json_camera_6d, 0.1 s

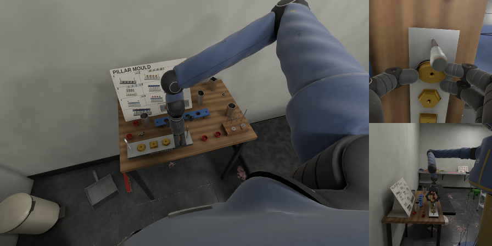R -36 79 863, 0 58 81, 24 79 -57, 36, tips 0 -30 159, 15 29 161, -15 26 160. Head -22 53. Camera 780, 0 -59 -81
{"arm": {"position": [-0.036, 0.079, 0.863], "rotation": [0.970, -0.197, 0.145, 0.244, 0.787, -0.567], "gripper": 0.036, "thumb": [0.000, -0.030, 0.159], "index": [0.015, 0.029, 0.161], "middle": [-0.015, 0.026, 0.160]}, "head": [-0.390, 0.932]}

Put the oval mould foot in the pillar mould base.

{"arm": {"position": [-0.038, 0.080, 0.866], "rotation": [0.972, -0.191, 0.139, 0.236, 0.793, -0.562], "gripper": 0.021, "thumb": [0.000, -0.018, 0.153], "index": [0.015, 0.018, 0.156], "middle": [-0.015, 0.017, 0.156]}, "head": [-0.390, 0.931]}
